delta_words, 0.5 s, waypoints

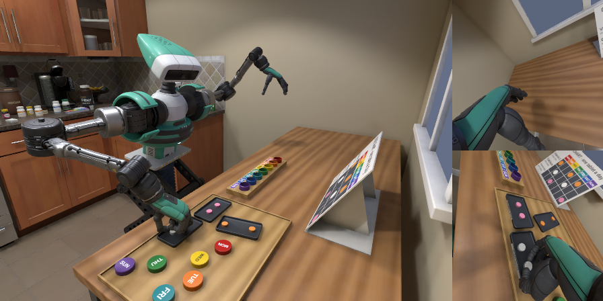R -148 454 568, -12 99 -3, 97 12 20, 6, tips 17 31 107, 18 61 108, 6 43 70, -10 40 62, -21 39 56. L 258 155 1334, 1 100 0, -100 1 1, 96, tips 15 12 123, 21 -106 124, 4 -106 125, -13 -107 122, -28 -104 102. Base. Camera 464, 0 34 94, 100 0 0

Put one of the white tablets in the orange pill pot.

R right 6 up 33 away 9 tipaway 0 close 3t500501499i500497499m500500499r500501499l500501499 L right 0 B500500500
